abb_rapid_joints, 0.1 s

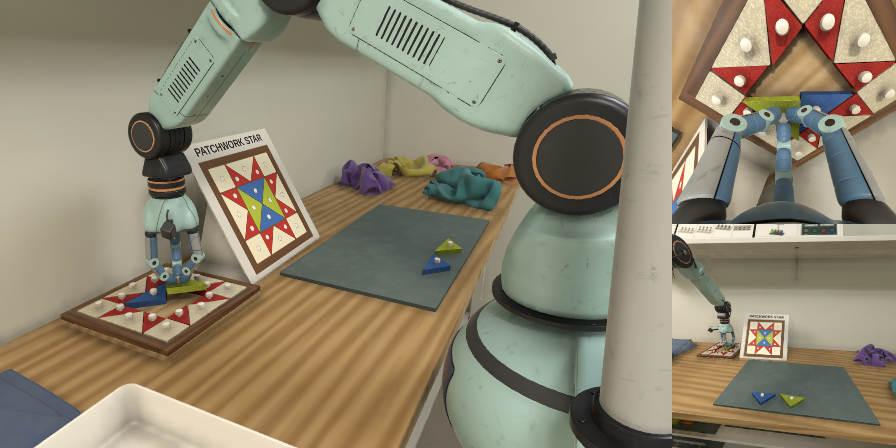R joints 1 49 79 0 46 -14, 589 -6 58, 0 0 -100, 97 23 0, 8, tips 0 -12 147, 10 5 146, -11 6 147. Torso joints 308. Base. Camera -2 550 419, 42 -85 -33, -90 -45 1
MoveAbsJ [0.5,49.3,79.4,-0.2,46.0,-13.7], vmax, fine, tool0;
g_MoveTo 7.8;
Set_thumb [0.0,-12.0,146.8];
Set_index [9.6,5.2,146.4];
Set_middle [-11.1,6.2,146.6];
Set_torso [308.0];
Set_base [0.0,0.0,0.0];

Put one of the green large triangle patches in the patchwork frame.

MoveAbsJ [0.5,50.2,79.4,-0.2,45.1,-13.7], vmax, fine, tool0;
g_MoveTo 0.0;
Set_thumb [0.0,-6.2,144.0];
Set_index [3.6,2.1,143.1];
Set_middle [-4.1,1.5,142.7];
